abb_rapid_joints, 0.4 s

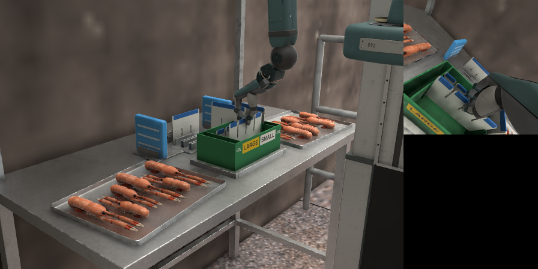R joints 92 58 128 -44 -3, 60 -419 132, -3 0 -100, 0 -100 0, 0, tips 15 40 124, 24 54 125, 6 55 125. Torso joints 916. Base. Camera 1139 326 522, -72 -62 -32, -65 76 0
MoveAbsJ [91.9,58.3,128.3,-43.8,-2.5], vmax, fine, tool0;
g_MoveTo 0.0;
Set_thumb [15.1,40.2,124.3];
Set_index [23.7,54.5,125.0];
Set_middle [6.2,54.8,125.5];
Set_torso [916.3];
Set_base [0.0,0.0,0.0];

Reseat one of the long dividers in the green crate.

MoveAbsJ [91.9,46.6,134.1,-37.8,-2.5], vmax, fine, tool0;
Set_thumb [16.1,45.9,122.6];
Set_index [23.3,52.9,124.4];
Set_middle [6.6,51.4,123.8];
